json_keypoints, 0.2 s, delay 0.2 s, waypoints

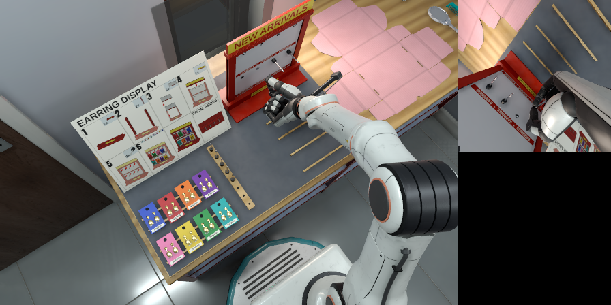R 690 -238 149, 97 12 -22, -19 -17 -97, 0, tips 24 49 154, 26 78 156, 9 64 89, -15 61 80, -31 59 72. Base. Camera 259 200 1096, 30 -20 -93, -56 -83 0
{"arm": {"points": [573.1, -251.8, 174.8, 691.5, -236.4, 158.7, 687.6, -239.7, 139.3], "thumb": [24.3, 49.4, 153.9], "index": [26.2, 77.8, 156.1], "middle": [9.0, 63.7, 89.2], "ring": [-14.6, 60.8, 79.8], "little": [-31.2, 59.5, 72.1]}, "base": [0.0, 0.0, 0.000]}

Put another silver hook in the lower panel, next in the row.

{"arm": {"points": [609.3, -246.9, 161.7, 729.6, -243.8, 160.3, 727.8, -244.6, 140.4], "thumb": [27.4, 69.2, 143.8], "index": [30.3, 59.0, 145.0], "middle": [9.0, 63.8, 89.4], "ring": [-14.8, 60.8, 80.0], "little": [-30.4, 58.8, 72.8]}, "base": [0.5, 0.0, 0.001]}
